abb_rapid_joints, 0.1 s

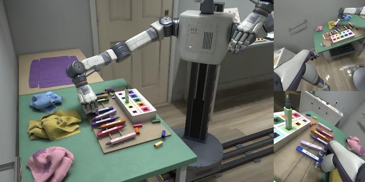R joints 64 35 -38 35 -94 83 118, 670 -371 832, -14 10 -99, 60 80 -1, 6, tips 15 31 125, 16 61 126, 7 43 74, -10 40 66, -21 39 60. L joints -9 125 36 118 132 -61 18, 412 212 1162, -19 -9 -98, -87 47 12, 96, tips 15 12 123, 21 -106 124, 4 -106 125, -13 -107 122, -28 -104 102. Torso joints 638. Base. Camera 1511 245 1456, -81 -38 -45, -42 91 0
T_ROB_R: MoveAbsJ [64.2,34.9,-38.1,34.8,-94.4,83.0,117.7], vmax, fine, tool0;
T_ROB_R: g_MoveTo 5.8;
T_ROB_R: Set_thumb [15.0,31.0,124.6];
T_ROB_R: Set_index [15.5,60.6,126.3];
T_ROB_R: Set_middle [6.7,43.1,74.0];
T_ROB_R: Set_ring [-10.0,40.1,66.4];
T_ROB_R: Set_little [-21.2,38.9,59.9];
T_ROB_L: MoveAbsJ [-9.1,125.0,35.6,117.7,131.9,-61.1,17.9], vmax, fine, tool0;
T_ROB_L: g_MoveTo 96.0;
T_ROB_L: Set_thumb [15.0,12.0,123.1];
T_ROB_L: Set_index [21.1,-105.6,124.2];
T_ROB_L: Set_middle [4.0,-106.2,125.3];
T_ROB_L: Set_ring [-12.5,-106.9,121.5];
T_ROB_L: Set_little [-28.1,-104.4,102.2];
Set_torso [638.1];
Set_base [0.0,0.0,0.0];

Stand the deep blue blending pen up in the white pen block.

T_ROB_R: MoveAbsJ [64.2,34.8,-38.1,34.5,-94.4,82.8,117.3], vmax, fine, tool0;
T_ROB_R: g_MoveTo 0.1;
T_ROB_R: Set_thumb [15.0,33.0,124.6];
T_ROB_R: Set_index [15.5,57.6,125.3];
T_ROB_R: Set_middle [6.6,43.1,74.1];
T_ROB_R: Set_little [-20.8,38.8,59.9];
Set_base [0.0,0.1,0.0];
